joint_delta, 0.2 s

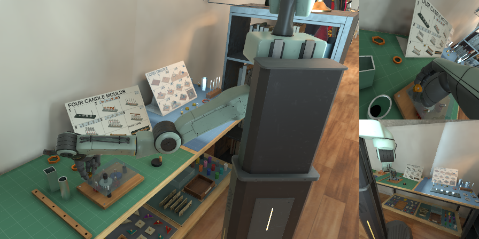R joints -99 56 41 -36 -108 103, 92 688 77, 0 1 -100, 98 -22 0, 21, tips 18 36 148, 31 75 150, 8 76 150, -14 52 67. Torso joints 631. Base. Camera -801 357 821, 88 -5 -47, -4 -100 3

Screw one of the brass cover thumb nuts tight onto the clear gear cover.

R497457587484508412501t500499500i500500499m500500499r499499500 B500500500
